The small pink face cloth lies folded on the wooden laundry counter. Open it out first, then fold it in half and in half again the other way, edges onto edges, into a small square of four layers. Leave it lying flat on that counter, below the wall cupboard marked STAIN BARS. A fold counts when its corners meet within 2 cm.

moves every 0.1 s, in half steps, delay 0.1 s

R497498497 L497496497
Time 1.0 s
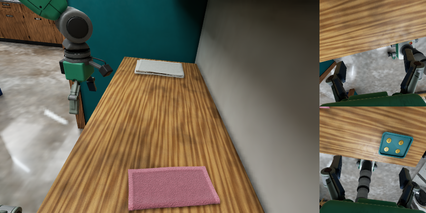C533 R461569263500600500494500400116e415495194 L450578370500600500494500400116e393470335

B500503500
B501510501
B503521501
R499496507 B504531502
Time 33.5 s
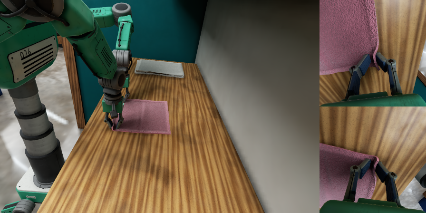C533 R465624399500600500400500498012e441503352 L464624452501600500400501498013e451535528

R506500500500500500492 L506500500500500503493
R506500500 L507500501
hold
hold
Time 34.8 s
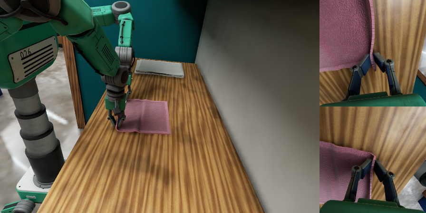C533 R468620399500600500400500498005e440503349 L467620452500600499400500498004e451533529

hold
hold
hold
R508476500501500499500 L508476500501500499500
R521454501500500497500 L520454500e496486501
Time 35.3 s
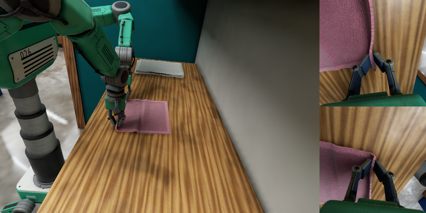C533 R468620399500600500400500498003e440503349 L467620452500600499400500498003e451533529

R533446501500500494500 L531444500501500496500e496486501
R538452501500500494500 L538452501500500494500
R548456502500500494500 L548456502500500492500
R554462502500500492500 L554462502500500492500
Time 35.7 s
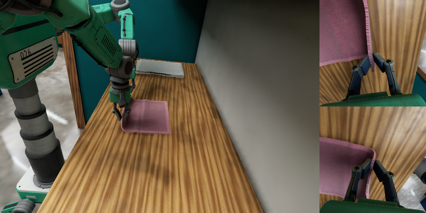C533 R474611399503600500400503498003e438500346 L473611452503600500400503498003e450529530

R559470502500500492500e506506508 L559468502501500490500
R564478504501500490500 L565476502501500490500
R568488505500500489500 L568488505500500489500e507510487
R569496504500500489500 L569496504500500489500e508518489
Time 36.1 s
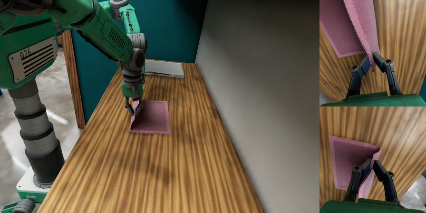C533 R487605400509600501400509498003e439501346 L486605453509600500400509498003e449526528

R569504504500498489500 L566506504500500489500e510520484
R565512502500498489500 L565512502500500489500e511522480
R561522501500500489500 L561522504500500489500
R558530501500500489500 L558528504500498489500
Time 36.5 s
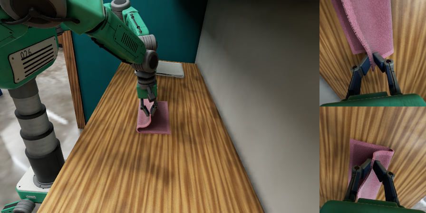C533 R502606401516599500401516497003e442507350 L501606454516599500401516498003e451530525

R551538502501500490500 L551536502501498490500
R542542503501500490500 L542542503500500492500
R533546501 L533546501500500492500
R524544501500500494534 L524546501500500494534e508540486
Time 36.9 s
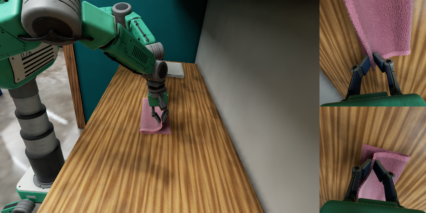C533 R514614402522598501402522497003e447516353 L512614455522598501402522497003e453535521

R513528501 L511528500
R503508500 L503508500500500497500
hold
hold
